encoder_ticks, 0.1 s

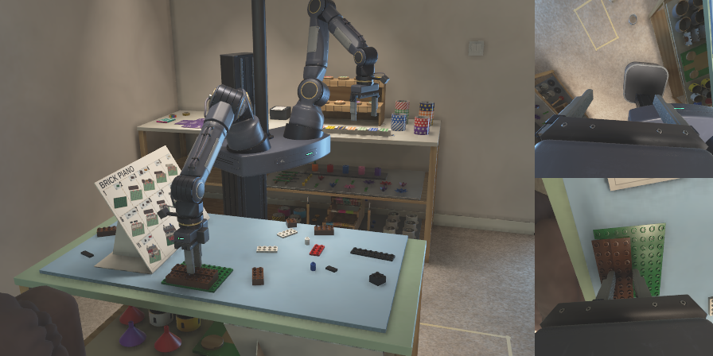R joints 35 66 -40 51 28 55 88, 435 -640 56, 0 0 -100, -49 87 0, 31. L joints 25 -9 20 132 -20 56 7, 272 264 317, 0 0 -100, 0 -100 0, 110. Torso joints 581. Base. Camera 1549 -1301 719, -73 61 -31, 65 76 -3
2445,2799,1595,2631,2370,2672,3052,31,2332,1946,2281,3550,1817,2690,2124,110,581,0,0,2048

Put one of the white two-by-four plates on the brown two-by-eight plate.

2422,2768,1590,2667,2362,2673,3046,31,2332,1946,2280,3551,1816,2689,2123,110,581,0,0,2048
